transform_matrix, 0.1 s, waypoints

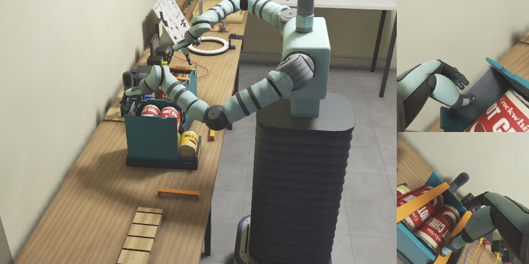R 528 -206 271, 0 0 -100, 100 0 0, 81, tips 13 -10 103, 18 89 104, 3 90 105. L 656 151 225, 18 0 -98, -98 1 -18, 20, tips 13 -23 104, 17 -56 105, 3 -56 105. Base. Camera 129 1790 1177, 13 -84 -53, -99 -15 -1
right matrix: 0.000 1.000 -0.002 0.528 1.000 0.000 0.001 -0.206 0.001 -0.002 -1.000 0.271; gripper: 0.081; thumb: 0.013 -0.010 0.103; index: 0.018 0.089 0.104; middle: 0.003 0.090 0.105
left matrix: -0.006 -0.983 0.184 0.656 -1.000 0.007 0.005 0.151 -0.006 -0.184 -0.983 0.225; gripper: 0.020; thumb: 0.013 -0.023 0.104; index: 0.017 -0.056 0.105; middle: 0.003 -0.056 0.105
base: 0.000 0.000 0.000

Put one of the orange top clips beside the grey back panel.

right matrix: 0.000 1.000 -0.001 0.528 1.000 0.000 0.000 -0.206 0.000 -0.001 -1.000 0.271
left matrix: -0.006 -0.983 0.185 0.656 -1.000 0.009 0.015 0.151 -0.017 -0.185 -0.983 0.249; thumb: 0.013 -0.022 0.104; index: 0.017 -0.057 0.105; middle: 0.004 -0.058 0.105
